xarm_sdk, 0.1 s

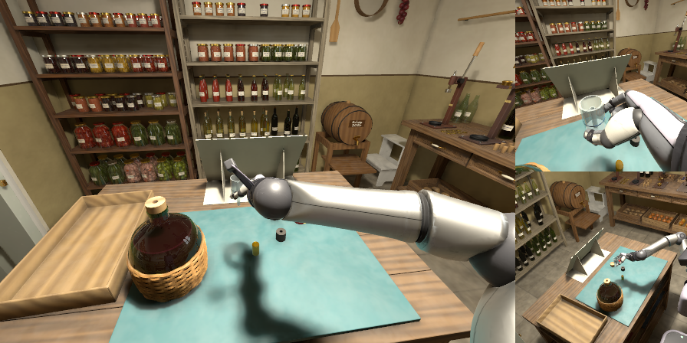R 595 -62 232, 56 58 -59, 72 -69 0, 19, tips 12 17 104, 12 59 105, 5 37 53, -8 35 48. Base. Camera 140 -19 537, 86 -17 -48, -19 -98 0
arm.set_servo_cartesian([594.5, -62.0, 232.1, -179.6, -53.6, 45.9])
arm.set_gripper_position(197)
arm.move_thumb(12.4, 17.1, 104.4)
arm.move_index(12.0, 59.2, 104.9)
arm.move_middle(5.4, 37.5, 53.0)
arm.move_ring(-8.3, 34.8, 47.9)
base.move(0.0, 0.0, 0.0)

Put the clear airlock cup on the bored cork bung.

arm.set_servo_cartesian([578.0, -6.3, 271.5, -179.5, -53.6, 50.8])
arm.set_gripper_position(38)
arm.move_thumb(13.8, 32.0, 101.3)
arm.move_index(14.0, 44.9, 101.3)
arm.move_middle(5.4, 37.5, 52.9)
arm.move_ring(-8.3, 35.8, 46.9)
